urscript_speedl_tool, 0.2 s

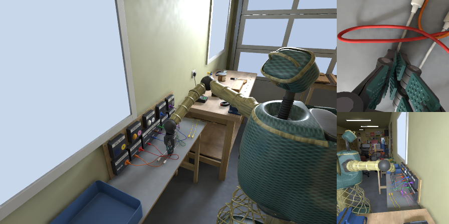R -4 925 1068, 0 100 -1, -92 0 39, 3. Base. Camera 942, -1 48 88, 100 2 0

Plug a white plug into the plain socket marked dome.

speedl(in_tool([-0.008, 0.000, -0.005, 0.00, 0.00, 0.00]), a=5)
rq_move(255)
set_base([0.000, 0.000, 0.00])
